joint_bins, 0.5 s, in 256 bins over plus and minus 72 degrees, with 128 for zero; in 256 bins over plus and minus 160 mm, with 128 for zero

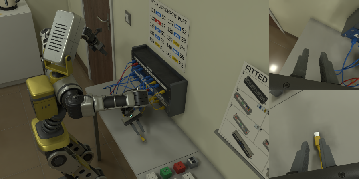R joints 93 19 -128 109 67 -98 12, 394 -211 54, 24 -67 -71, -95 -2 -30, 22. L joints 138 80 -116 132 79 -85 -117, 407 330 306, 56 13 -82, 23 -97 0, 23. Torso joints 376. Base. Camera -209 -1341 1245, 37 73 -57, 89 -45 0

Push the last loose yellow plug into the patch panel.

121 129 125 119 125 133 125 51 128 128 128 128 128 128 128 53 128 128 128 128
